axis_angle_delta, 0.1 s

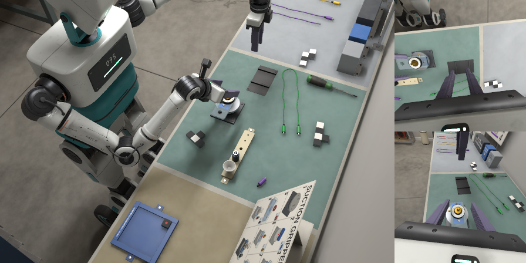R 459 214 137, 15 73 -67, 98 -20 0, 68. L 476 419 185, 0 0 -100, -10 100 0, 35. Base. Camera 906 -639 1243, -33 47 -82, 86 50 -6

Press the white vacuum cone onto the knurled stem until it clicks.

right position: 1.0 -2.4 0.9; rotation: 0.13 -0.15 -0.98 2.5
left position: 0.0 0.0 0.0
base: 0.0 0.0 0.0
